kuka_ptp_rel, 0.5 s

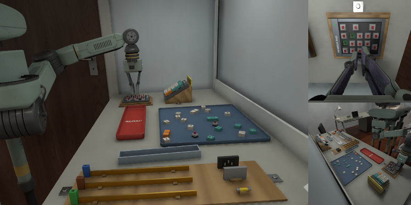R joints -102 107 78 89 73 102 103, 530 433 52, 0 0 -100, -100 6 0, 8. Torso joints 503. Base. Camera 561 -579 288, 5 96 -29, 100 -7 -6

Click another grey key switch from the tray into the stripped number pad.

PTP_REL {A1 3.14, A2 2.88, A3 -1.26, A4 5.10, A5 -3.99, A6 -0.84, A7 -17.51}
GRIP(11.0)
